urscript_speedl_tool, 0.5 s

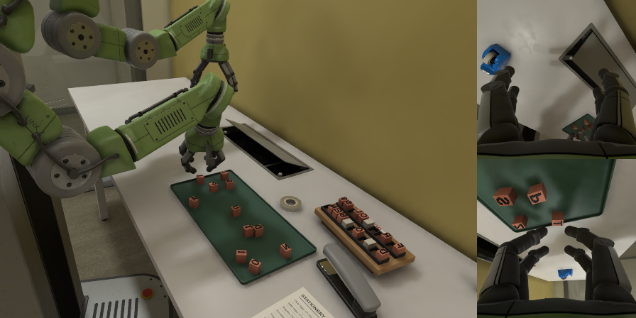R -77 444 779, -13 89 43, -96 0 -29, 26, tips 18 -21 147, 18 21 146, -18 21 147, -18 -21 147. L -67 342 1150, 0 100 0, 95 0 -31, 126, tips 18 74 147, 18 -74 147, -18 -74 147, -18 74 147. Base. Camera 504, 3 48 88, 100 -6 0

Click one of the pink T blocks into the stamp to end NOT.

speedl(in_tool([0.004, 0.005, 0.014, -0.01, -0.02, -0.01]), a=5) # right
rq_move(203) # right
set_thumb([0.000, 0.000, 0.000]) # right
set_index([0.000, 0.000, 0.000]) # right
set_middle([0.000, 0.000, 0.000]) # right
set_ring([0.000, 0.000, 0.000]) # right
speedl(in_tool([0.000, 0.000, 0.000, 0.00, 0.00, 0.00]), a=5) # left
rq_move(0) # left
set_thumb([0.000, 0.000, 0.000]) # left
set_index([0.000, 0.000, 0.000]) # left
set_middle([0.000, 0.000, 0.000]) # left
set_ring([0.000, 0.000, 0.000]) # left
set_base([0.000, 0.000, 0.000])
